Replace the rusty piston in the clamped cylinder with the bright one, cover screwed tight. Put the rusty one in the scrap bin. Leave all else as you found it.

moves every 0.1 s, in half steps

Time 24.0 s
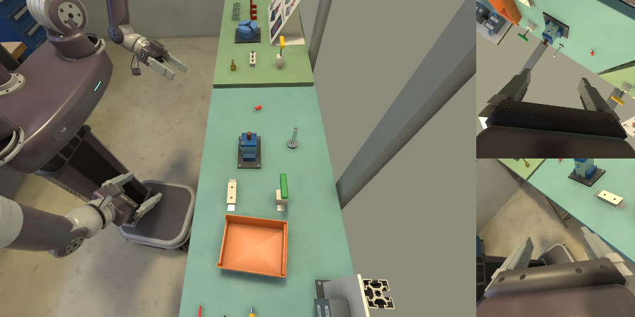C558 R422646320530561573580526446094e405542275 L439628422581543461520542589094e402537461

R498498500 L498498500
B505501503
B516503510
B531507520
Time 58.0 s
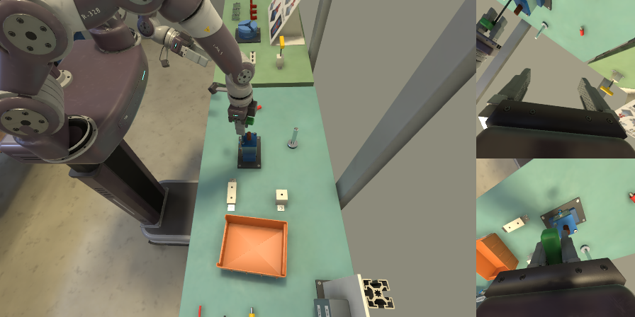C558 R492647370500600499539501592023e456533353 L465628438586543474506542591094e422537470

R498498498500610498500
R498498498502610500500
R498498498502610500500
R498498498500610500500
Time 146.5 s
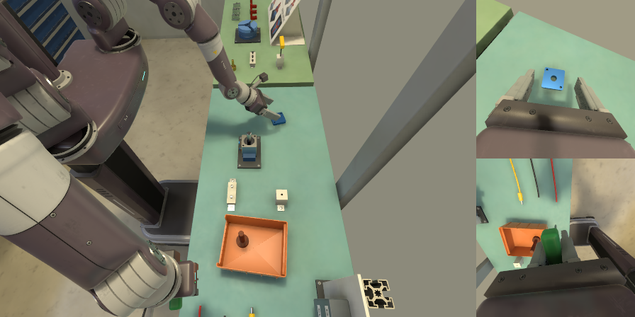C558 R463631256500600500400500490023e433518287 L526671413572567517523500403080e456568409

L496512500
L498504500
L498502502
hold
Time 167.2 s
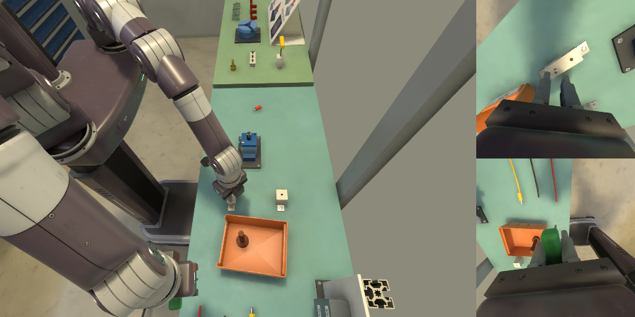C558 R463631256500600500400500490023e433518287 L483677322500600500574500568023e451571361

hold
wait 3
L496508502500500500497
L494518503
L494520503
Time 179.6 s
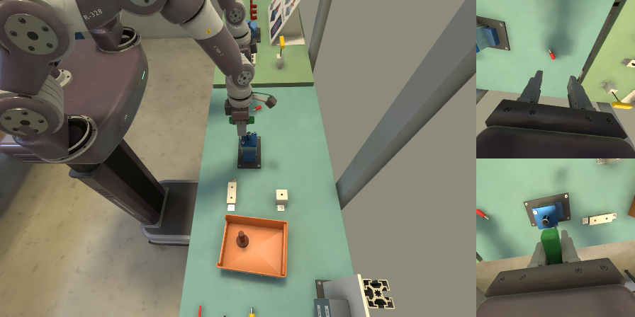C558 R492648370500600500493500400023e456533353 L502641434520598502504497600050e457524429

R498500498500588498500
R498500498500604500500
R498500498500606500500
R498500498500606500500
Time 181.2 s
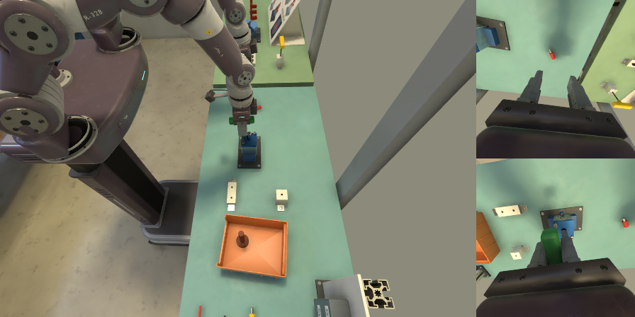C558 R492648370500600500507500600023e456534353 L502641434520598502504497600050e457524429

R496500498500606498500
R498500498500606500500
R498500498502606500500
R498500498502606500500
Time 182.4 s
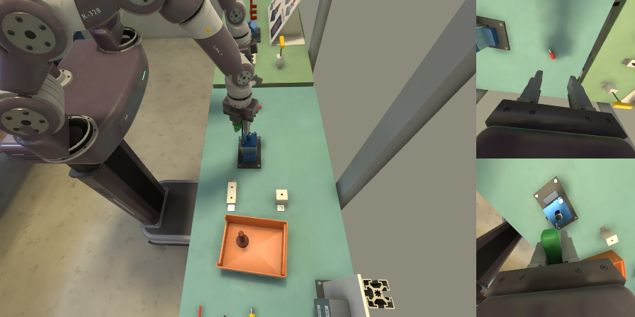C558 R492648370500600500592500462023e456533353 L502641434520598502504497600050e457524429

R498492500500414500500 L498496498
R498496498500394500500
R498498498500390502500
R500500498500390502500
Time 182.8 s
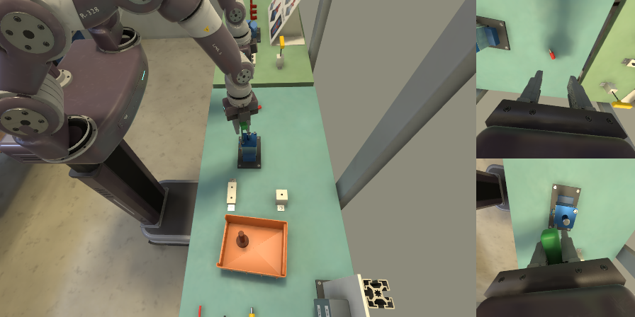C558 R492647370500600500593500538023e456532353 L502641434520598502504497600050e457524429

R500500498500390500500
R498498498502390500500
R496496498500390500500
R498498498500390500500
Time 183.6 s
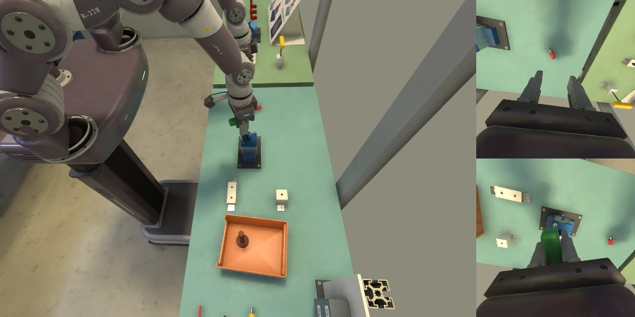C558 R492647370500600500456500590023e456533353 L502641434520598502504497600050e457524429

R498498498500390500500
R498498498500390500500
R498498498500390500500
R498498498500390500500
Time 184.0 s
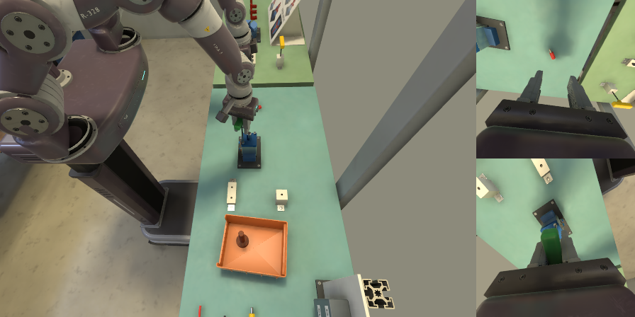C558 R492647370500600499404500529023e456533353 L502641434520598502504497600050e457524429

R498498498502390500500
R498498498502390500500
R496498498500390500500
R496498498500390500500
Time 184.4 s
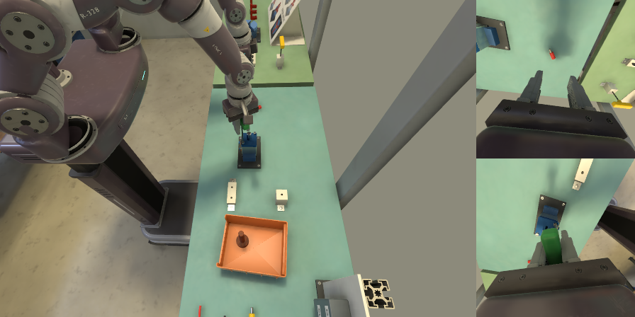C558 R492647370500600500414500450023e456532353 L502641434520598502504497600050e457524429

R498498498500390500500
R498498498500390500500
R498498498500390500500
R498498498500390500500
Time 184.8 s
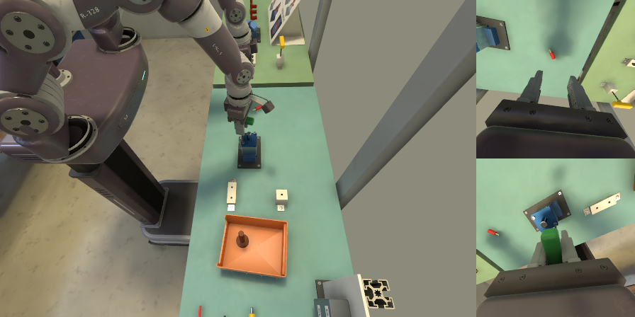C558 R492647370500600500478500402023e456533353 L502641434520598502504497600050e457524429

R498498498500398500500
R498504498502434500500
R498510498
hold
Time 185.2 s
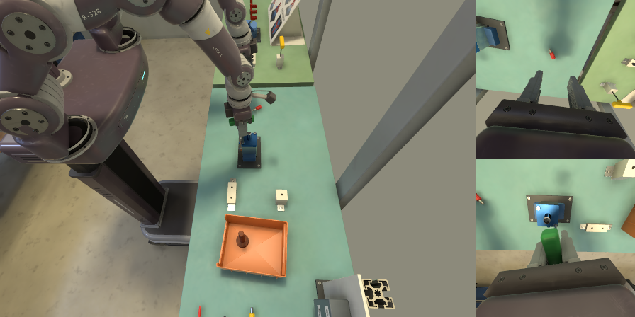C558 R492648370500600500517500401024e456533353 L502641434520598502504497600050e457524429

R498502498500500500500
hold
hold
R498502500500546500500
R498502500500592500500
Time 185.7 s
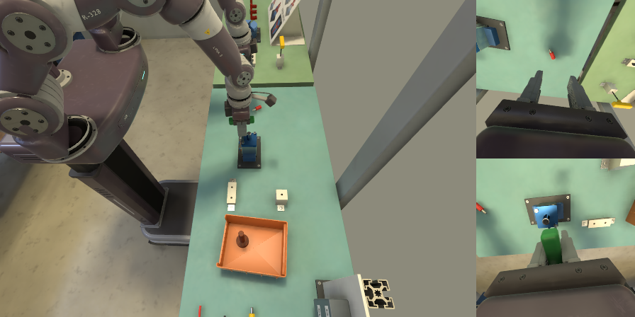C558 R492648370500600500495500400023e456533353 L502641434520598502504497600050e457524429

R498502498500610500500
R498502498500612500500
R498502498500612500500
R498500498500612500500
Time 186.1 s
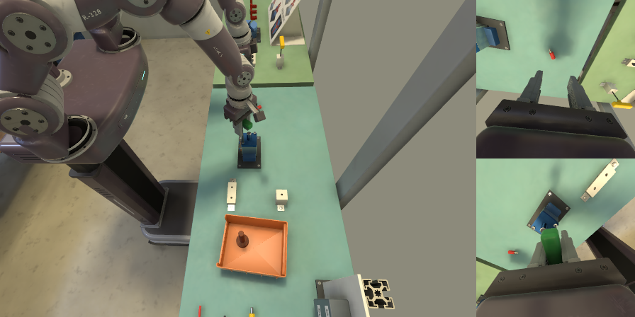C558 R492649370500600500424500435023e456534353 L502641434520598502504497600050e457524429

R496500498500612500500
R496500498500612500500
R496500498500610500500
R498500498500610500500
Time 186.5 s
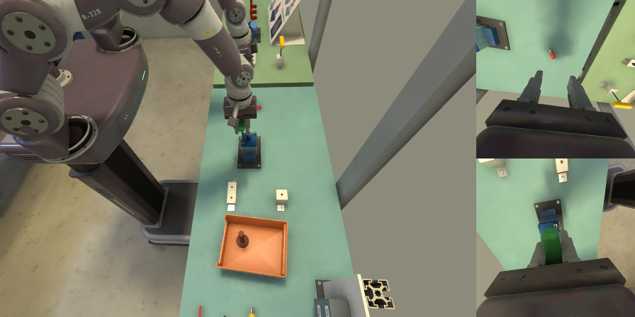C558 R492649370501600500401501512023e456533353 L502641434520598502504497600050e457524429

R498500498500610502500
R498500498500610502500
R496500498500612500500
R496500498500610500500
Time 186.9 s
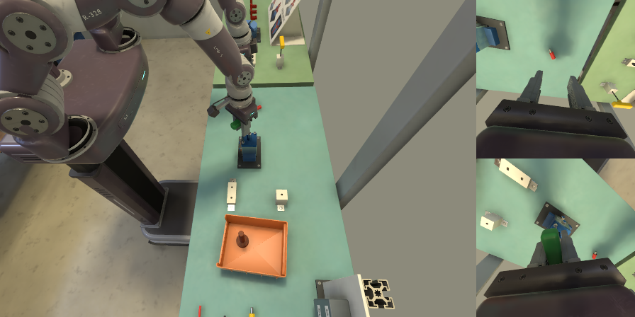C558 R492649370501600500442501581023e456534353 L502641434520598502504497600050e457524429

R496500498500610500500
R496500498502610500500
R496500498502610500500
R496500498502610502500
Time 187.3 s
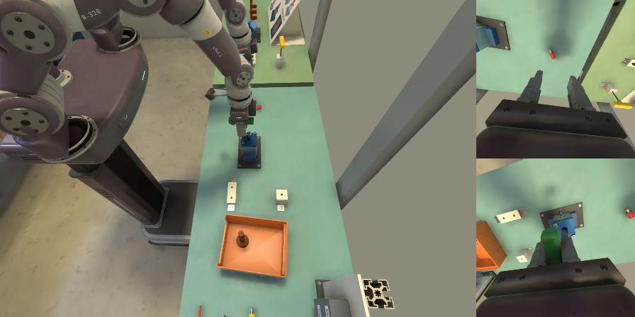C558 R492649370501600500520500598023e456533353 L502641434520598502504497600050e457524429

R496500498500610502500
R496500498500610502500
R496500498500610500500
R496500498502610500500
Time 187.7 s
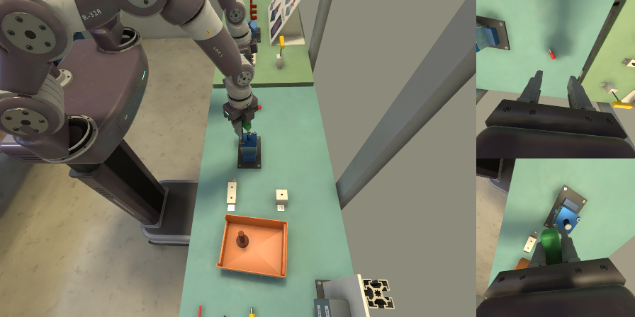C558 R492649370500600499585500552023e456534353 L502641434520598502504497600050e457524429

R496500498502610500500
R496500500500610500500
R496500500500610500500
R496500498502602500500
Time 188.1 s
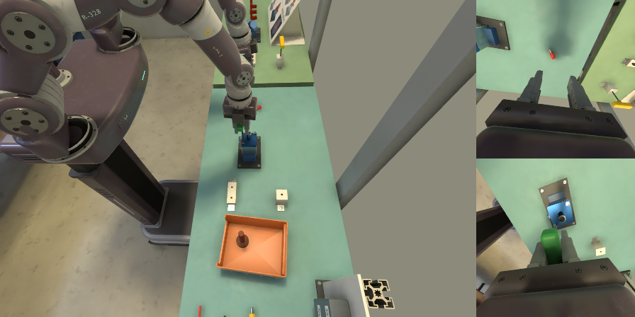C558 R492649370501600499597499474023e456534353 L502641434520598502504497600050e457524429

R496494498502566502500
R498488498500516502500
R498488500500458500500
R498494500500414500500
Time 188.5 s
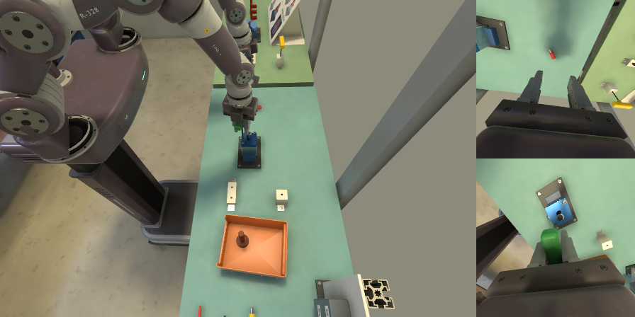C558 R492647370500600500597500477023e455533353 L502641434520598502504497600050e457524429

R498498498500394500500
R500498498500390500500
R500498498500390500500
R498498498500390502500
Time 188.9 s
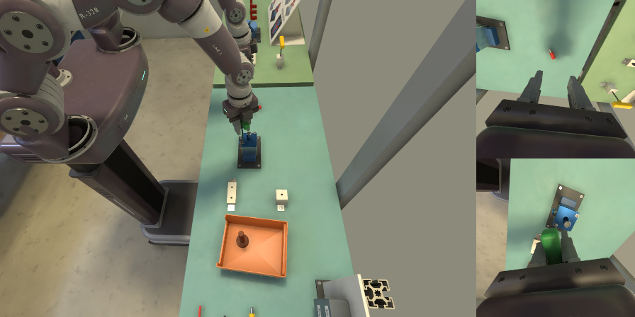C558 R492647370500600500583500555023e455533353 L502641434520598502504497600050e457524429

R498498498500390502500
R498498500500390500500
R498498500500390500500
R498498498500390500500
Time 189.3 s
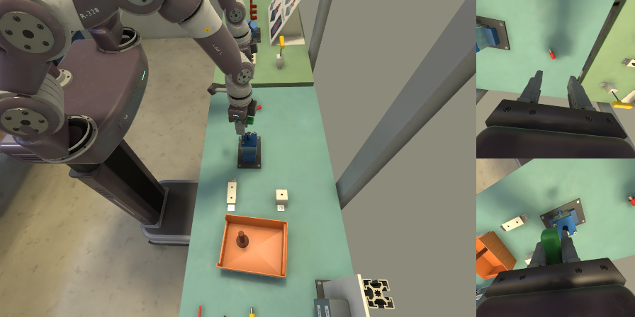C558 R492647370500600499516501599023e455533353 L502641434520598502504497600050e457524429

R498498498500390500500
R498498498500390500500
R498498498500390502500
R498498498500390502500
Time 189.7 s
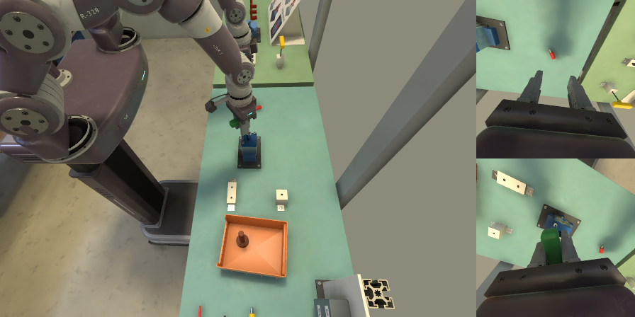C558 R492647370499600500439500579023e456533353 L502641434520598502504497600050e457524429

R498498498500390500500
R496498500502390500500
R496498500500390500500
R498498498500390500500
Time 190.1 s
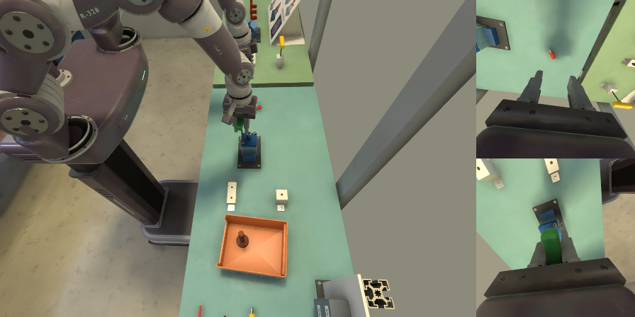C558 R492647370500600500400500509023e455533353 L502641434520598502504497600050e457524429

R498498498500390500500
R498498498500390500500
R498498498500390500500
R498498498502390500500
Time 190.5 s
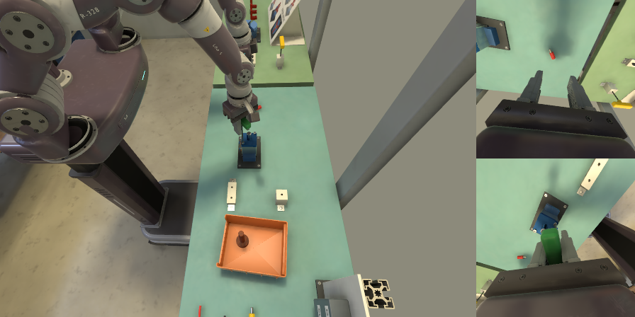C558 R492647370500600499426500433023e455533353 L502641434520598502504497600050e457524429

R498498498502390500500
R498498496500390500500
R498498498500390500500
R498498498500398500500
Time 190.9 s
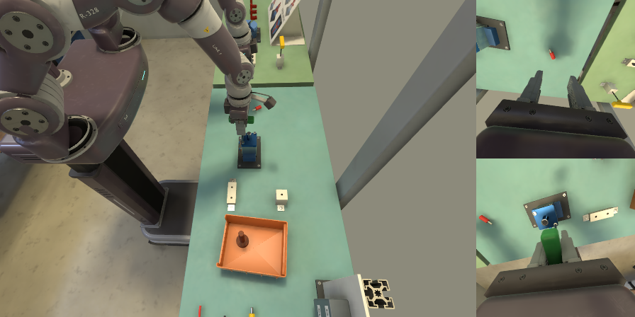C558 R492647370500600500498500400023e455533353 L502641434520598502504497600050e457524429

R498504498500434500500
R498510498
hold
hold
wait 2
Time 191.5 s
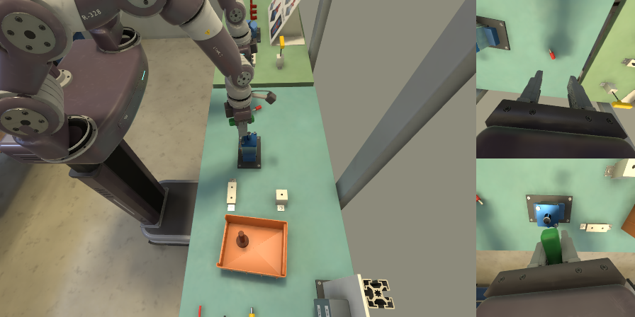C558 R492649370500600500517500401023e456534353 L502641434520598502504497600050e457524429

R498500498500544500500
R496500498500590500500
R496500498500608500500
R496500498500610500500
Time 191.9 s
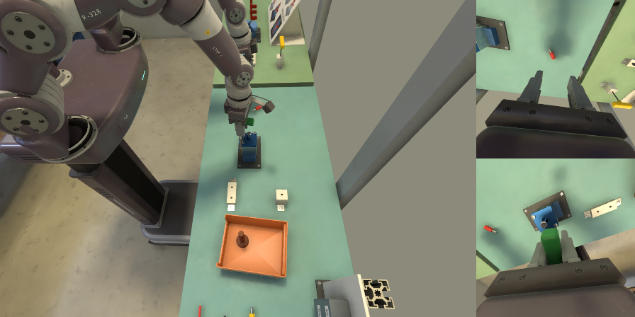C558 R492649370500600500465500406023e456534353 L502641434520598502504497600050e457524429

R496500498500612500500
R496500498500610500500
R496500498500610502500
R498500498500610502500
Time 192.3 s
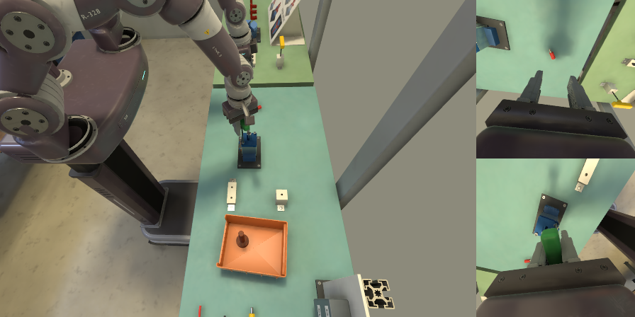C558 R492649370501600500407501462023e456534353 L502641434520598502504497600050e457524429

R496500498500610502500
R496500498500610500500
R496500498500610500500
R496500498502610502500
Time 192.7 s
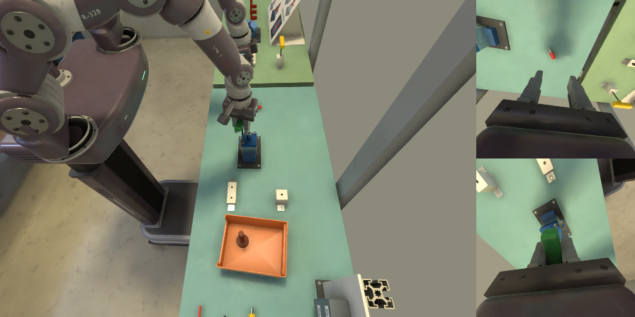C558 R492649370501600499409501542023e456534353 L502641434520598502504497600050e457524429

R496502498502610502500
R496502498500610502500
R496500498500610502500
R496500498500610502500
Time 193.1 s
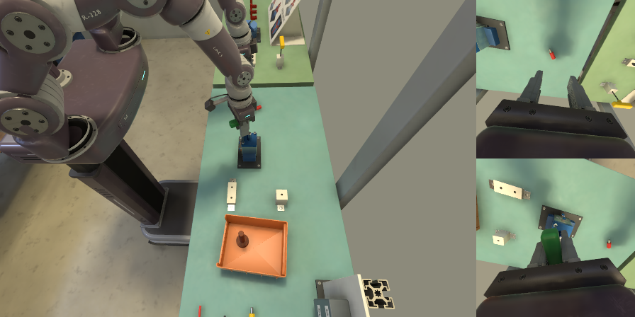C558 R492649370501600500469501595023e456534353 L502641434520598502504497600050e457524429

R496500498502610502500
R496500498502610500500
R496502498500610500500
R496502498500610502500
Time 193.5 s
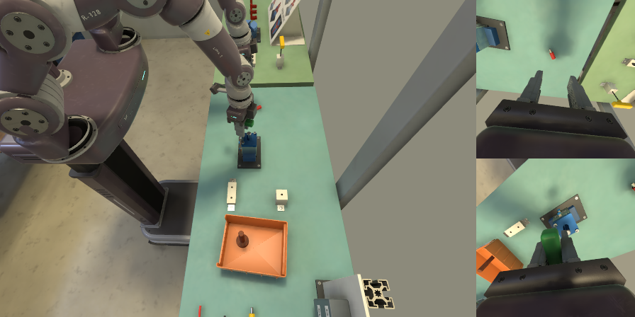C558 R492649370501600499548500588023e456534353 L502641434520598502504497600050e457524429

R496502498502610502500
R496502498502610500500
R496502500500610500500
R496502500500610500500
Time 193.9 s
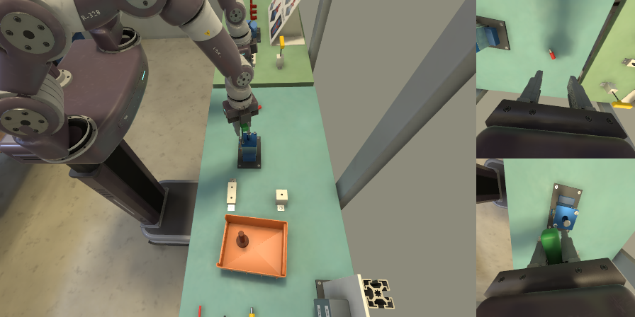C558 R492649370501600499597500524023e456534353 L502641434520598502504497600050e457524429

R496502500502610500500
R496500498502604500500
R496494500502566502500
R496490500500516502500
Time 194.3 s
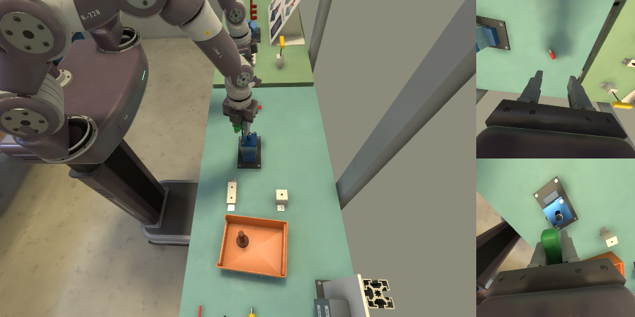C558 R492649370500600500590500457023e456534353 L502641434520598502504497600050e457524429

R496488500500458502500
R496492498502414500500
R498496498502394500500
R500500498500390500500
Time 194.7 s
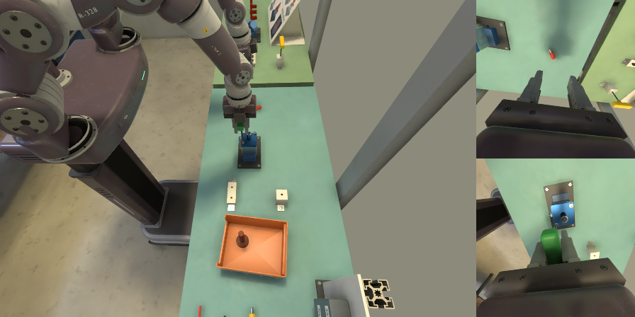C558 R492647370500600500600500507023e455533353 L502641434520598502504497600050e457524429

R502500500500390500500
R500498500500390500500
R498498498500390500500
R496498498500390500500
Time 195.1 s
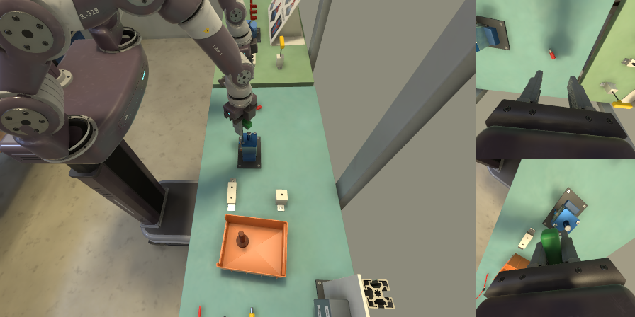C558 R492648370500600500562500578023e455533353 L502641434520598502504497600050e457524429

R496498498500390500500
R498498498500390502500
R498498498500390502500
R498498498500390500500
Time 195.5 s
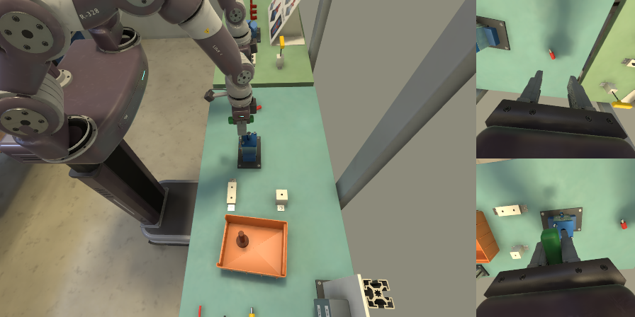C558 R492648370499600500485500599023e456533353 L502641434520598502504497600050e457524429

R498498500500390500500
R498498500500390500500
R498498498500390500500
R498498498500390500500
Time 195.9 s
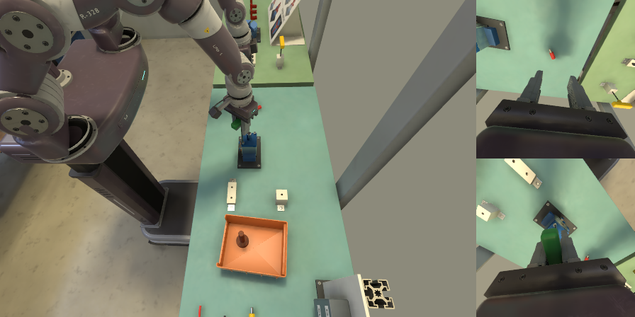C558 R492648370500600500417500556023e455533353 L502641434520598502504497600050e457524429

R498498498500390500500
R498498498500390500500
R498498498502390500500
R498498498502390500500
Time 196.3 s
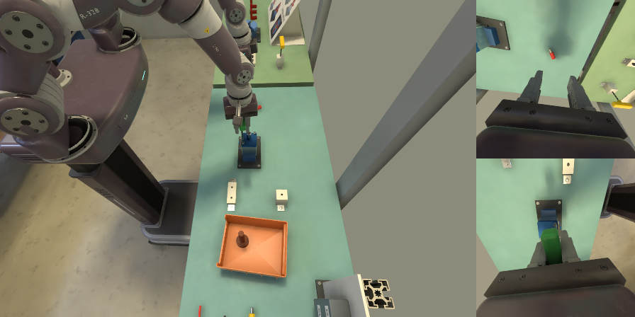C558 R492648370500600500402500478023e455533353 L502641434520598502504497600050e457524429

R496498498500390500500
R496498498500390500500
R498498498500390500500
R498498498500390500500
